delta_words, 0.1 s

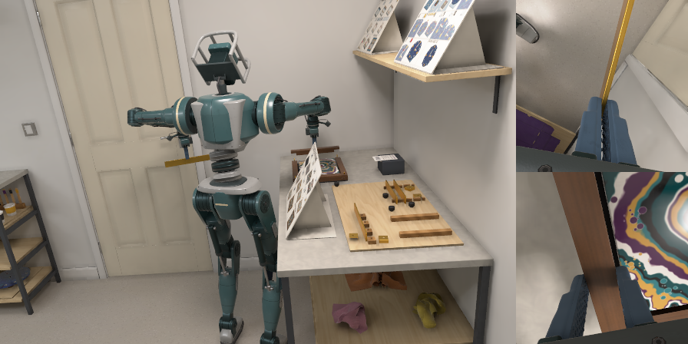R 257 667 2252, 1 100 -1, -6 -1 -100, 29. L -489 657 2283, 0 100 0, -26 0 97, 4. Base. Camera 770, -3 33 94, 99 11 0

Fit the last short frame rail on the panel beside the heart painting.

R down 3 close 10 L right 0 close 3 B500500500
